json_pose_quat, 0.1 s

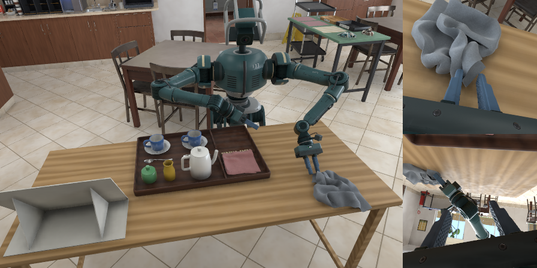R 438 3 187, 3 82 -56, -93 -18 -32, 64. L 594 264 29, 77 14 -62, 18 -98 0, 24. Base. Camera 1503 -220 863, -83 -1 -56, 1 100 -4
{"right": {"position": [0.438, 0.003, 0.187], "rotation": [0.394, -0.727, 0.504, 0.250], "gripper": 0.064}, "left": {"position": [0.594, 0.264, 0.029], "rotation": [0.037, -0.898, -0.080, -0.432], "gripper": 0.024}, "base": [0.000, 0.000, 0.000]}

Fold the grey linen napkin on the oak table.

{"right": {"position": [0.441, 0.008, 0.193], "rotation": [0.409, -0.686, 0.530, 0.285]}, "left": {"position": [0.596, 0.263, 0.028]}}
